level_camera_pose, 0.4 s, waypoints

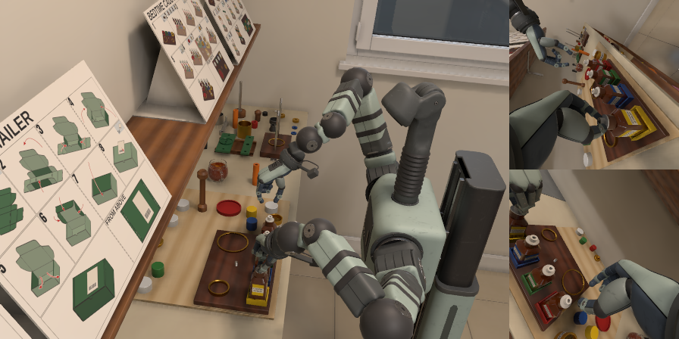R 84 796 1201, 0 100 -1, -99 0 -13, 15, tips 13 20 104, 13 58 105, 5 37 62, -8 34 55. L 63 847 984, -32 95 1, 13 5 -99, 2, tips 12 -29 104, 14 -50 105, 6 -38 52, -8 -37 47. Base. Camera 977, 3 51 86, 100 -6 0
R521699550500600499401500487015t500500500i500500500m500500500r500500500 L516712496468595501513505401002t500500500i500500500m500500500r500500500 B500500500

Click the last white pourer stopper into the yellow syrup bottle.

L516713496468595501513505401003t500501500i500499500m500500501
